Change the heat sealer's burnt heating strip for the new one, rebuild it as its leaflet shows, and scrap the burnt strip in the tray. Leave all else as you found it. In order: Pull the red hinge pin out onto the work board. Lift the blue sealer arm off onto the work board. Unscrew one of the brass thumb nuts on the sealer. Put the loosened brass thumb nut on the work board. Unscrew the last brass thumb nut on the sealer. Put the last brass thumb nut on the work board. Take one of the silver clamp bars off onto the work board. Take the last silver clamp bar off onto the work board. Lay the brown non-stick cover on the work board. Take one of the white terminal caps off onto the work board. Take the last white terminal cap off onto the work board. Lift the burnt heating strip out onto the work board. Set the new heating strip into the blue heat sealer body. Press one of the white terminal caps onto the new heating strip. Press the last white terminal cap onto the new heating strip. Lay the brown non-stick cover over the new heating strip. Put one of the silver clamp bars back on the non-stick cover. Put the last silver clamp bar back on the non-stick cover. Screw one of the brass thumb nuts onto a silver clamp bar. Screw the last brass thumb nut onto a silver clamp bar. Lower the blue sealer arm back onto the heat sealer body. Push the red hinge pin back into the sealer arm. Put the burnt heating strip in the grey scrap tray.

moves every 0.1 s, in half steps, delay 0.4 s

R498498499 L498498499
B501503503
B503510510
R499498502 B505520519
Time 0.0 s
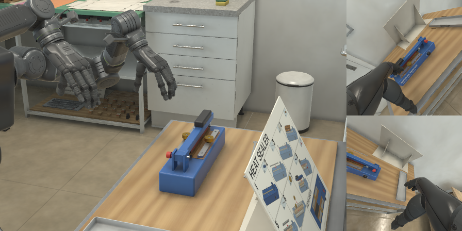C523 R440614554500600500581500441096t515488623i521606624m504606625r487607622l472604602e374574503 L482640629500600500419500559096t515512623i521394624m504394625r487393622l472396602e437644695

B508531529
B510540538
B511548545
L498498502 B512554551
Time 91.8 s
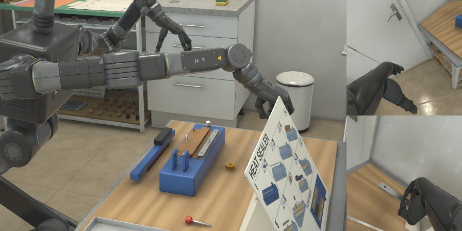C523 R570650591509599505595492471005t518532607i518559608m506545563r490543556l478541551e466603571 L498640741500600500402500518096t515512623i521394624m504394625r487393622l472396602e430645781

R497574499e503538505
R499572498e503538510
R497570499
R497564499
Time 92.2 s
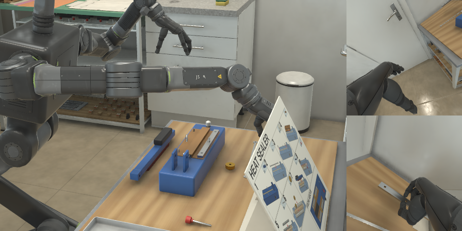C523 R570665591509599505595493471005t518532607i518559608m506545563r490543556l478541551e466609570 L498640742500600500402500518096t515512623i521394624m504394625r487393622l472396602e430645781

R497552499
R498534497t499505497i501494497
R499516498t500502499i501498499
Rt500499500i500501500
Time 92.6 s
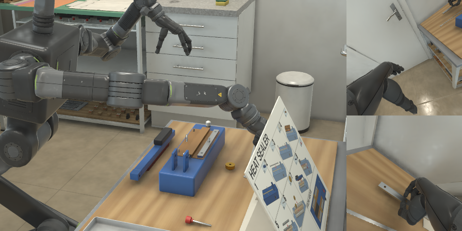C523 R570679591509599505595493471005t518532607i518559608m506545563r490543556l478541551e467617571 L499640741500600500402500518096t515512623i521394624m504394625r487393622l472396602e430645781

R497502499t500498500i500501500
R497502499t500497501i499502500
Rt500497500i499503500
Rt500495500i499507500m500500502r500499501l500499501
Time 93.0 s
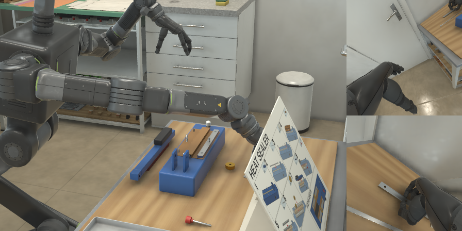C523 R570685591510599505595492471005t518533607i518559608m506545563r490543556l478541551e467622573 L498640742500600500402500518096t515512623i521394624m504394625r487393622l472396602e430645781

Rt499497500m500499506r500499504l500499504
Ri500504500m500498507l500499503
Ri500501500m500499507r500499503l501499506
Rt500501499m500500506r500499505l501499504
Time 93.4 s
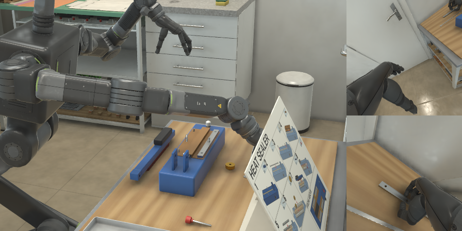C523 R570686591509599505595493471009t518529607i518562608m506545563r490542556l478541551e468622573 L499640741500600500402500518096t515512623i521394624m504394625r487393622l472396602e430645781

R497494499t500503499i500497500r500499506l501499505
R491476501t500504499i500497499r500500504l501500502
R480458502501500502500t500502500i500498500m500500501r500500502
R451444508500500507500t501503499i501497499e485442458
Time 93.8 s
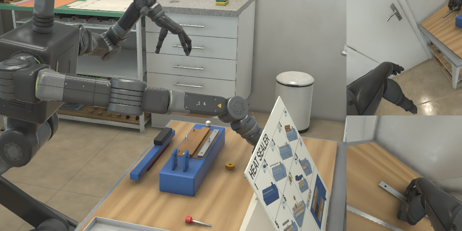C523 R570686591509599505595492471014t517527607i517567608m506543571r490541561l478540556e468622573 L498640742500600500402500518096t515512623i521394624m504394625r487393622l472396602e430645781

R424442517500502512500t500499500i500500501
R403444520499504514500t500501499i500497499
R395446523500504516500t500498501i500501501
R393446524500502516500i500501500e466438455
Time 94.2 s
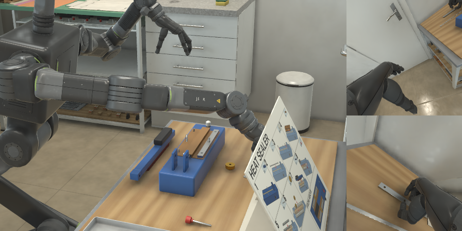C523 R568681592509599505595493471009t517530606i518565608m506543574r490540566l479539559e467619570 L499640742500600500402500518096t515512623i521394624m504394625r487393622l472396602e430645781

R394448525500502516500t500499501e467440464
R398454523498502517500
R409462519500502516500
R434474514501502513500
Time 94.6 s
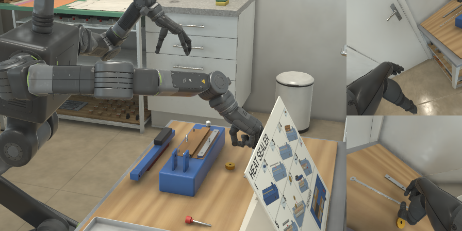C523 R550671595501600505595501469009t517530606i518564608m506543574r490540566l479539559e461606559 L498640741500600500402500518096t515512623i521394624m504394625r487393622l472396602e430645780

R457488509
R469502507500500507500
R471510506
R479510503500500504500
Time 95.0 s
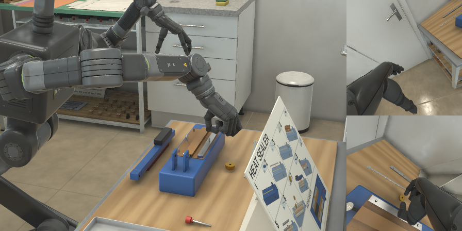C523 R531663600492600504594509467010t517529607i518565608m506543574r490540566l479539559e455596553 L498640742500600500402500518096t515512623i521394624m504394625r487393622l472396602e430645781

hold
hold
hold
hold
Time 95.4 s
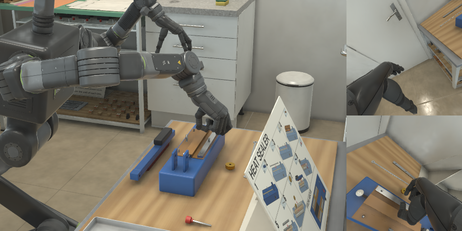C523 R525663601488599504594513467010t517529607i518565608m506543574r490540566l479539559e454595551 L499640742500600500402500518096t515512623i521394624m504394625r487393622l472396602e430645781

R496510500
R495522499e504506502
R495530499e504506502
R497526499e503508501
R497522499
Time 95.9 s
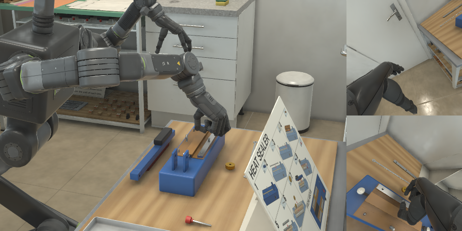C523 R524664601487599504593514467010t517529607i518565608m506543574r490540566l479539559e453596551 L498640742500600500402500518096t515512623i521394624m504394625r487393622l472396602e430645781

R499514498t500503500i500497500
R499510498t500505500i500495500
R497510499
Ri500495500
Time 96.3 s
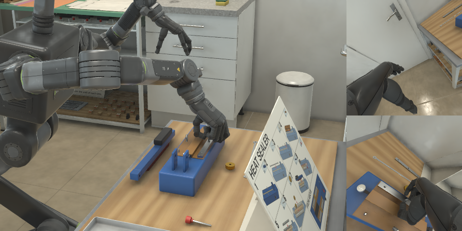C523 R524670601487599504593514467010t517529607i518565608m506543574r490540566l479539559e454597551 L498640742500600500402500518096t515512623i521394624m504394625r487393622l472396602e430645781

Rt500498500i500499499
Rt501501499i501496498m500501500r500500499l500500499
Rt501504498i501494496m500500497r500500497l500500497
Rt501505498i501493497m500500497
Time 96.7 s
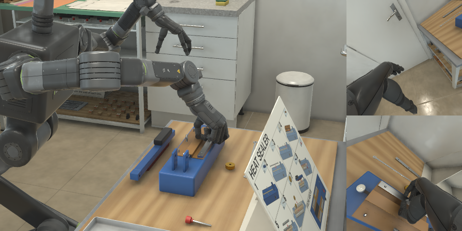C523 R524670601487599505593514467004t517534606i518561608m506543573r490540566l479539559e454598551 L498640741500600500402500518096t515512623i521394624m504394625r487393622l472396602e430645781

Rt501506498i501492497m500500497r500500497
Rt501506498m500500497r500500497l501501498
Rm500500497l501501498
Rm500500497r500500497l501501498
R495504499m500500497r500501497l500500498
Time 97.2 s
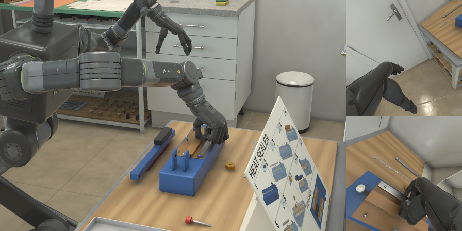C523 R524670601487599505593514467004t517533605i518561608m506543570r490540563l479539557e455598551 L498640741500600500402500518096t515512623i521394624m504394625r487393622l472396602e430645781

R495496499
R495488499m500501497r500501497l500500498
R497482499
R497476499
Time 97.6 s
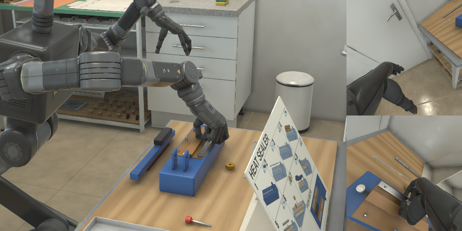C523 R524670601487599505593514467004t517533605i518561608m506544567r490540560l479540555e455598551 L498640742500600500402500518096t515512623i521394624m504394625r487393622l472396602e430645781

R497476499m500501499r500501499l500501499
R497476499
R497478499r500502499l500501499
R497480499
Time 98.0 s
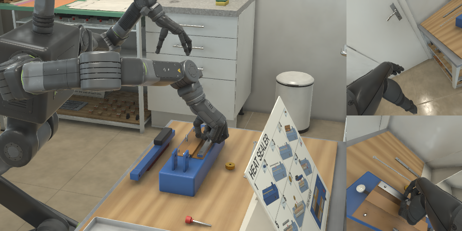C523 R524669601487599505593514467004t517533606i518560608m506544563r490541557l478540552e454597551 L499640741500600500402500518096t515512623i521394624m504394625r487393622l472396602e430645781

Rt501507497
hold
hold
hold
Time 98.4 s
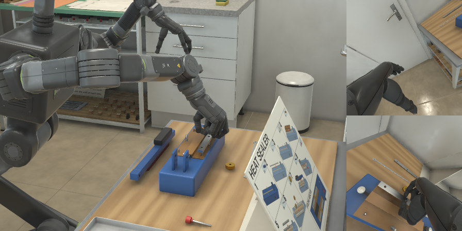C523 R524665601487599505593514467005t517533606i518560608m506545562r490542556l478542551e454596551 L499640741500600500402500518096t515512623i521394624m504394625r487393622l472396602e430645781

hold
hold
R487482489
R474464476
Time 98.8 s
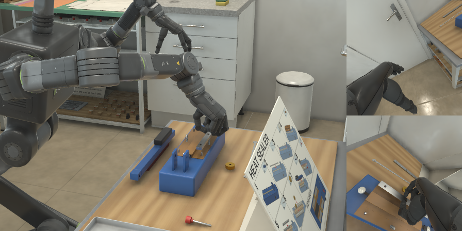C523 R524664601487599505593514467005t518533606i518560608m506545562r490543556l478542551e453595551 L498640741500600500402500518096t515512623i521394624m504394625r487393622l472396602e430645781

R454452453e453472456 Le500502500
R442454441501500502500e441472447
R448466447e446482451
R462478462
R469490472
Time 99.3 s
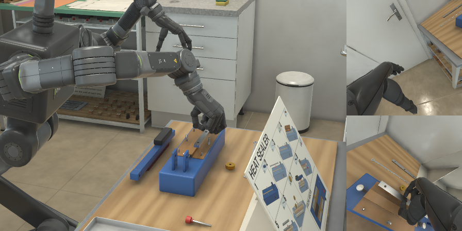C523 R521660599487599505593514467005t518533606i518560608m506545562r490543556l478542551e451594548 L499640742500600500402500518096t515512623i521394624m504394625r487393622l472396602e430645781

R469496472
R472496472
R474496476
R465498465499498503500
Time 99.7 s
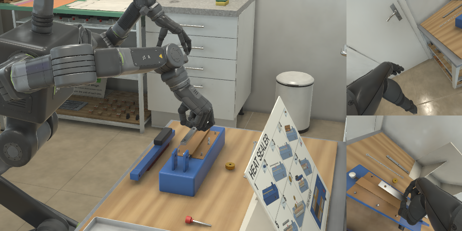C523 R512655590486599505593514467005t518533606i518560608m506545562r490543556l478542551e441590539 L498640741500600500402500518096t515512623i521394624m504394625r487393622l472396602e430645780

R448500447
R428500429
R418498420e403524441
R422500423e403524450
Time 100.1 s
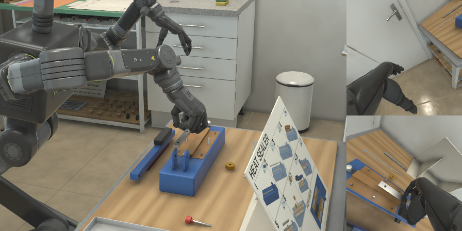C523 R507654585486599505593515467005t518533606i518560608m506545562r490543556l478542551e436591535 L498640741500600500402500518096t515512623i521394624m504394625r487393622l472396602e430645780

R434502435501500502500
R455504455
R471506471499498503500
R473520474
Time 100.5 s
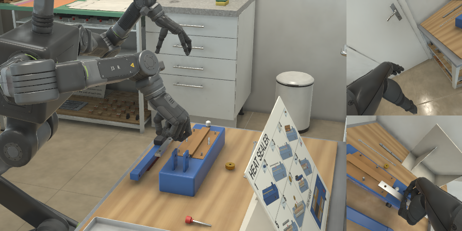C523 R494655572486599505593515468005t518533606i518560608m506545562r490543556l478542551e422595525 L498640741500600500402500518096t515512623i521394624m504394625r487393622l472396602e430645780

R468534470
R470538473
R479534480
R484536484
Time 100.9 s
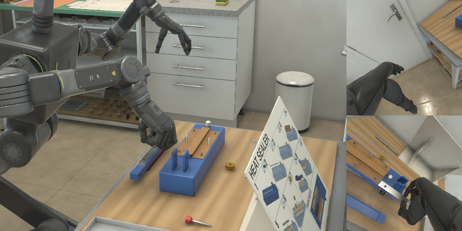C523 R486656563485599505593516468005t518533606i518560608m506545562r490543556l478542551e409599519 L498640741500600500402500518096t515512623i521394624m504394625r487393622l472396602e430645781

R484546484
R484548484
R486548488
R489542490e492508495
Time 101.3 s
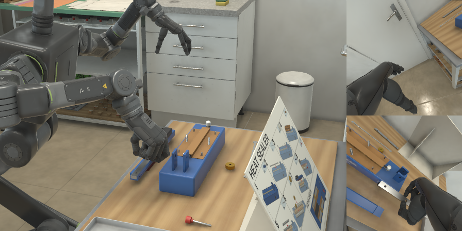C523 R481663558484599504593516468005t518533606i518560608m506545562r490543556l478542551e403604516 L498640741500600500402500518096t515512623i521394624m504394625r487393622l472396602e430645781

R491540493
R494548494
R495556496e504522500
R498550497e503522498
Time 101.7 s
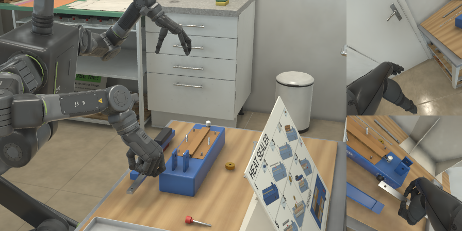C523 R478672556484599504593517468005t518533606i518560608m506545562r490543556l478542551e399609515 L498640741500600500402500518096t515512623i521394624m504394625r487393622l472396602e430645781

R499534498t500506497i501494497
R500518500t500502499i500498499
Rt500499500i500501500
R498502501t500498500
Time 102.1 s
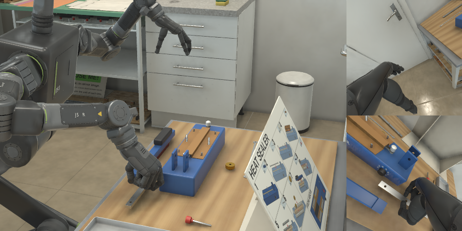C523 R477682555484599504593517469005t518533606i518560608m506545562r490543556l478542551e399611515 L498640741500600500402500518096t515512623i521394624m504394625r487393622l472396602e430645780

Rt500497500i500503500
Rt500497500
Rt500495500i499507500m500499502r500499501l500499501
Rt500497500i499507500m500499505r500499502
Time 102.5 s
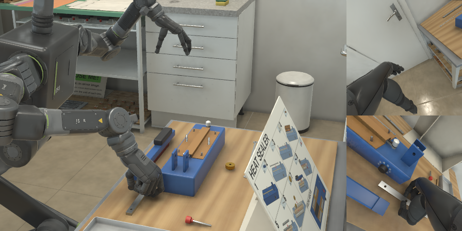C523 R478686555484599504593516468005t518533606i518560608m506545562r490543556l478542551e400613515 L498640741500600500402500518096t515512623i521394624m504394625r487393622l472396602e430645781

Ri499507500m500499506r500498506l501498505
Ri499505501m500500506r500499504l501499503
R501488497t500498500i499506501m500500506r500497504l501499505
R500468500i499506501m500499505r500498503l500499504
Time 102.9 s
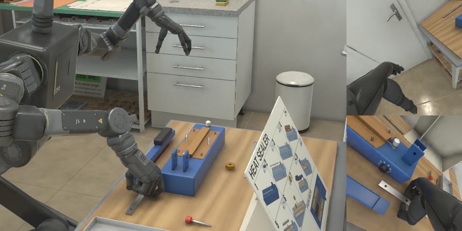C523 R477686555484599504593516468012t518528606i518564607m506545563r490542556l478541551e400613515 L498640741500600500402500518096t515512623i521394624m504394625r487393622l472396602e430645781

R501446502i499502500m500499504r500499503
R502432503t499500500i500498500r500500502
R502434503i500497500r500500502l500500501
R502452503i500497500r500500502
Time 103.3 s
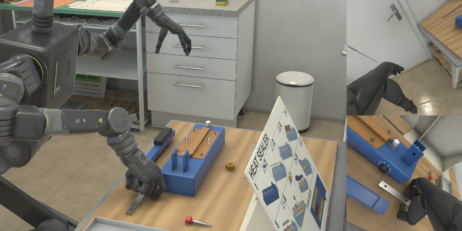C523 R477685555484599504593516468016t518526606i517570608m506544571r490540562l479539556e400613515 L498640741500600500402500518096t515512623i521394624m504394625r487393622l472396602e430645781

R504458507502500499500r500501501
R510450513i500499500r500501501
R514442515501500497500e514478504
R514448515e513476506
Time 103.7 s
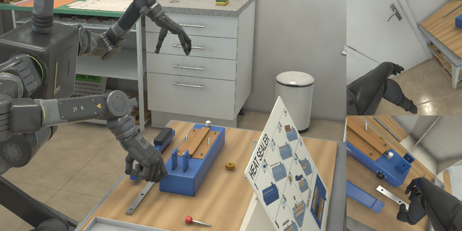C523 R478673555484599504593516468016t517525606i517570608m506543574r491539565l478539559e398611515 L498640741500600500402500518096t515512623i521394624m504394625r487393622l472396602e430645781

R511458514502502499500e515476505
R513460518503502498500
R519460521502500496500
R522468526501500495500
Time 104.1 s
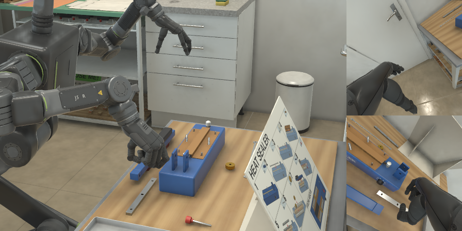C523 R480664558486599505594515468015t517526606i517568608m506543574r491540566l478539559e400609515 L498640741500600500402500518096t515512623i521394624m504394625r487393622l472396602e430645781

R524478530501500495500
R524488532
R526494533504502495500
R529496537503502494500
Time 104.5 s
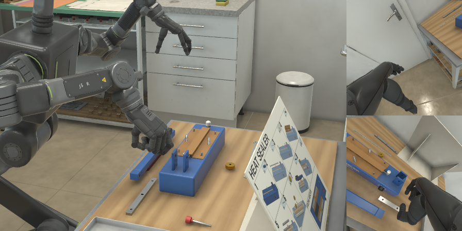C523 R483657561487599506594514468015t517526606i517568608m506543574r491540566l478539559e403604516 L498640741500600500402500518096t515512623i521394624m504394625r487393622l472396602e430645781

R530496536503500494500
R526498533501500495500
R525500531503500494500
R528500535503502494500e535486516
